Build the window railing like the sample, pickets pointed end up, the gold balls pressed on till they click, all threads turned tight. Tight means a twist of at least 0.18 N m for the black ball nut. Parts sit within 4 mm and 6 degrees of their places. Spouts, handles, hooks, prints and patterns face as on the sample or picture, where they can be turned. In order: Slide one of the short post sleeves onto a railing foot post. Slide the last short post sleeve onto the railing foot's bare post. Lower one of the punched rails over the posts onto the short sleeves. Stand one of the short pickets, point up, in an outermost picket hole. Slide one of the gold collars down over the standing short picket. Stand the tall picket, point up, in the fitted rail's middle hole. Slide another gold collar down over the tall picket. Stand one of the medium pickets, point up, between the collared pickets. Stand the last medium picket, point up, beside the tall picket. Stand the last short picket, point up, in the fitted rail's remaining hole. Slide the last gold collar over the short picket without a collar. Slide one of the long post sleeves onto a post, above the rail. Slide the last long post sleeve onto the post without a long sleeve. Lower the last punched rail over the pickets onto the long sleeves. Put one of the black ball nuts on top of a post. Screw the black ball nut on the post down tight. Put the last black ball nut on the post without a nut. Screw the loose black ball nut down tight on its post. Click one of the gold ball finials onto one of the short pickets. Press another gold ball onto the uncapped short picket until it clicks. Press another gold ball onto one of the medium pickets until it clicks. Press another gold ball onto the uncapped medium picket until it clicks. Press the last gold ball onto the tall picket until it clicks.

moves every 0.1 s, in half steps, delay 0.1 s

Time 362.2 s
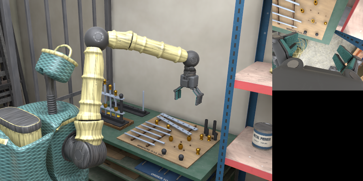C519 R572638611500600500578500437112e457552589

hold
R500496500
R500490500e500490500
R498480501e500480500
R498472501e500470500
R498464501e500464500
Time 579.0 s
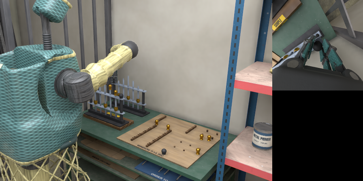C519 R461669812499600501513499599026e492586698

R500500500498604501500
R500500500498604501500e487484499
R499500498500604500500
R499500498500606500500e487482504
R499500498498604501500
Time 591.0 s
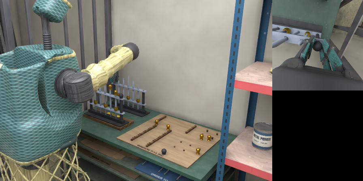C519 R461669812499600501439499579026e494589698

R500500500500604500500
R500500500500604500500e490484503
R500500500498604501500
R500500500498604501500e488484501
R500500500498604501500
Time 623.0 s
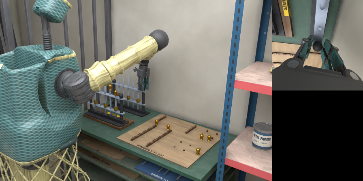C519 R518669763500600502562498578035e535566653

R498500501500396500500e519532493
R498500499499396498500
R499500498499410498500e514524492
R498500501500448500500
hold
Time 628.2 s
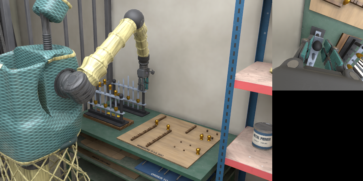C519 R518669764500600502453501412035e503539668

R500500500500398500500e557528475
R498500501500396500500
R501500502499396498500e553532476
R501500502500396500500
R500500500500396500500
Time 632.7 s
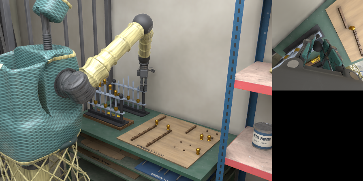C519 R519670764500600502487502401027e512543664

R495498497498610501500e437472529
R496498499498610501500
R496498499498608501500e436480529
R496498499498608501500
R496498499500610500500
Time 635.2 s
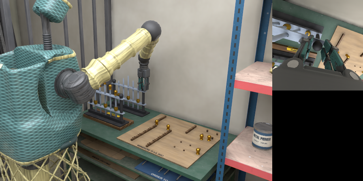C519 R518669764500600502588501453035e525554658

R498500501499396498500
R500500500501396498500e531536485
R498500501500396500500
R500500500500396500500e528536488
R498500501500396500500
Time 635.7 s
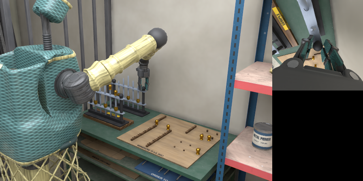C519 R519669764500600501588499548035e533563654

R498500499500396500500e522532489
R498500499500396500500
R498500501502396499500e520532490
R500500500501396498500
R500500500499398498500e515528494
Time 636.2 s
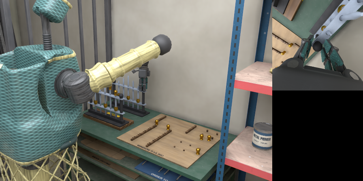C519 R519669763500600502508498600035e538571651

R498500499500428500500
R498502501500470500500
hold
R498500501500500500500
R500498500500500500482
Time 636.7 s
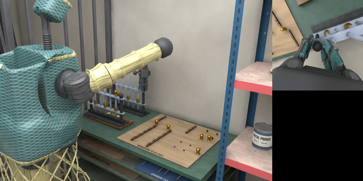C519 R518670764500600502475499597035e540574651

R500500500500502500500
R500500500500506500500
R498500501500536500500
R498500501500574500500e491484505
R498500501501598502500
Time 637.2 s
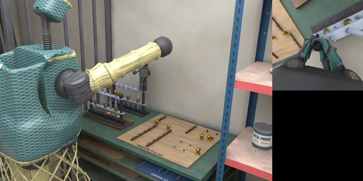C519 R518669763500600501504499600026e538572652

R500500500501604502500e485474506
R500500500500604500500
R500500500500604500500e480468510
R500500500500606500500e481472512
R500500500498608501500
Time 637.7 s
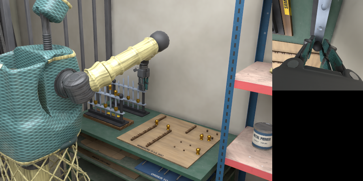C519 R518669764500600502580499560026e535565653

R499500498498608501500e473466514
R499500498498608501500
R499500498500610500500e470466513
R499500498500610500500
R499500498500610500500
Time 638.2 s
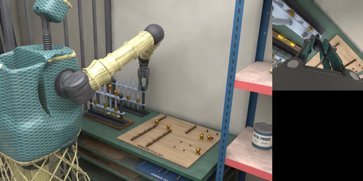C519 R519670764500600502588501453026e526554658

R499500498498610501500e461464517
R498500499498610501500
R497500497500608500500
R497500497500610500500e450466523
R497500497498610501500
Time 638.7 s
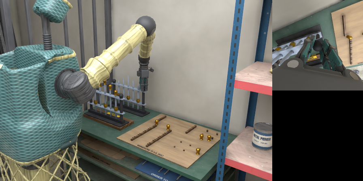C519 R518670764500600502504502400026e514544664

R497500497498608501500
R498500499498608501500e441470527
R498500499498610501500
R498500499498610501500e437478529
R498500499498608501500
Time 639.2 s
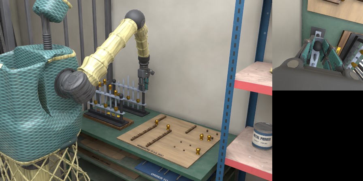C519 R518670764499600502422501437026e501538670

R498500499498610501500e434484530
R498498499498598501500
R498498499500570500500
R498498499500540500510
R498498499500514500509
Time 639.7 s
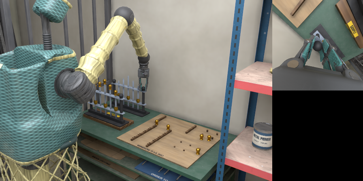C519 R518670764500600502401499516026e486534677

R498498499499480498500
R499500498499436498500e543506481
R500502500498406501500
R502502499498396501500
R502500499500396500500e564516469
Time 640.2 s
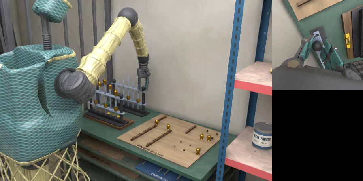C519 R518670763500600501409500459035e494536673

R498498501500396500500
R500498500500396500500e563524471
R501500502500396500500
R501502502500398500500e557530473
R501500502500398500500
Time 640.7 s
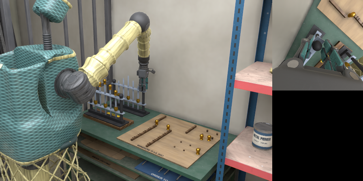C519 R518670764500600501474501403035e508541667

R500500500500396500500e553532474
R500498500500396500500
R500500500500396500500e546536478
R498500501502396499500
R498502501500396500500e539536483
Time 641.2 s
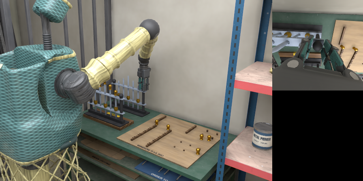C519 R519670764500600501566501425035e521550660

R498500501500396500500
R498502501500396500500e533538484
R500500500500396500500
R500500500499396498500e528536488
R498498501501396498500
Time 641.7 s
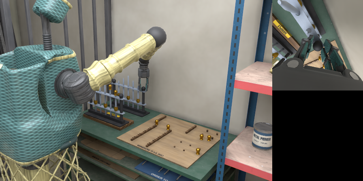C519 R519669764500600501597500524035e532562655

R498500501500396500500e524532489
R498500501500396500500
R500502500500396500500e520532490
R498500499500398500500
R498500499500398500500e518532491
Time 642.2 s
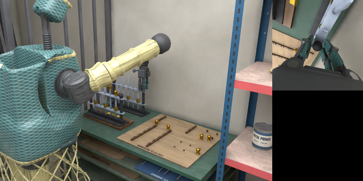C519 R518670763500600501533499594035e537570652

R498500501502396499500
R499502498500416500500e513526494
R500498500500456500500
hold
hold
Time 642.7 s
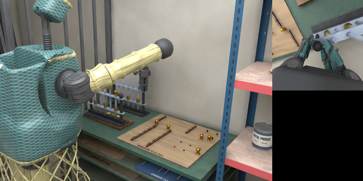C519 R519670763499600501475498597035e540575651

hold
R498500501500502500482
R498500501500512500500
R500500500500548500500
R500500500500584500500e489478505
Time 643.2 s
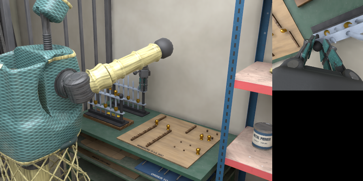C519 R518670763499600501484498599026e540575651

R500500500500600500500
R500500500500604500500e484472509
R500500500500606500500
R500500500500604500500e482472509
R500500500498606501500
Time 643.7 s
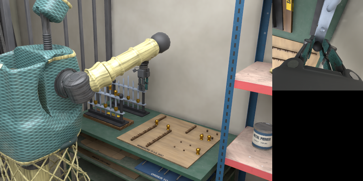C519 R518670764500600502571499570026e536567653

R499500498498608501500e476468511
R499498498498608501500
R499498498500610500500e472464512
R499498498500610500500
R499498496501610502500
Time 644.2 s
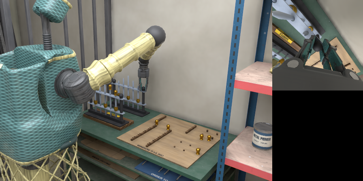C519 R519670764500600502594501466026e528556657

R499498496498610501500e463464517
R499498496498608501500
R497498497498608501500e456464521
R497498497500610500500
R497498497500610500500e450464523
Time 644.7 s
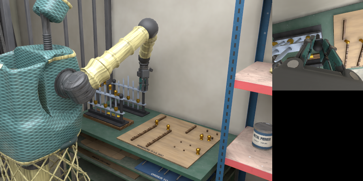C519 R519670764500600502529502404026e519549661

R497498497498608501500
R497498497498588501500
R498498499498560501500
R498498499498544501500e478488509
R498498499500540500500
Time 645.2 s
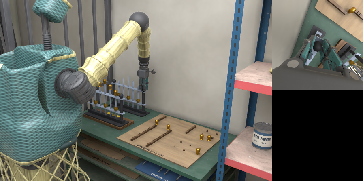C519 R518670764500600502449502414026e506540667

R498498499500540500500
R498498499500540500500
R498498499498532501500e483494507
R498498499500522500500
R498498499500516500500
